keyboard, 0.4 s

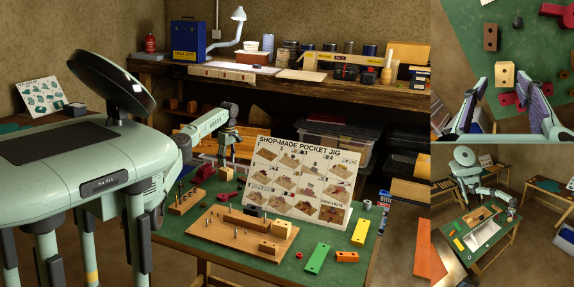R 70 760 1732, 0 100 0, -72 0 -70, 57. Base. Camera 1691, 1 36 93, 100 -2 0

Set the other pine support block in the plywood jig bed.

> a1 f12 s2
